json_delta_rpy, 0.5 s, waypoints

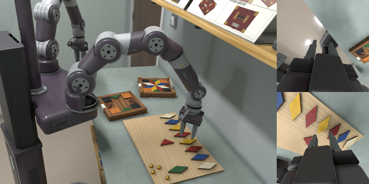R 439 -428 70, 0 1 -100, 43 -90 -1, 40. L 325 369 160, 1 0 -100, 30 -95 1, 42. Base. Camera -314 -972 756, 56 67 -48, 79 -61 6

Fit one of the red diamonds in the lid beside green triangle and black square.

{"right": {"position": {"x": 5.1, "y": -44.7, "z": -23.7}, "rotation": {"roll": -0.6, "pitch": 0.1, "yaw": -19.5}}, "left": {"position": {"x": 0.2, "y": -0.4, "z": 0.1}}, "base": {"forward": 0.2, "left": -0.3, "turn_left": 0.0}}
